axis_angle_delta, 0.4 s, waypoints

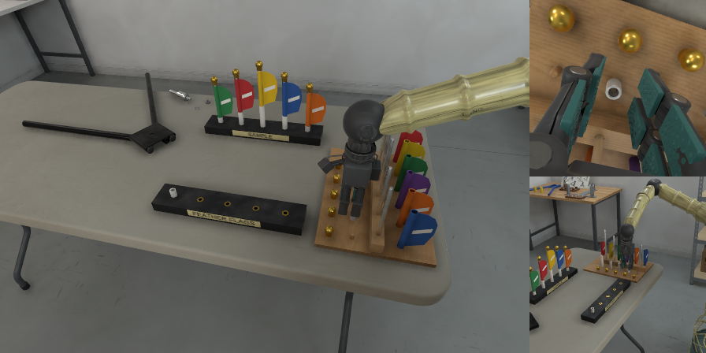R 648 -282 806, 0 0 -100, 75 -66 0, 34. Camera 235 129 1394, 68 -31 -66, -45 -89 -5

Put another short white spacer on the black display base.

position: 0.0 0.1 -3.0
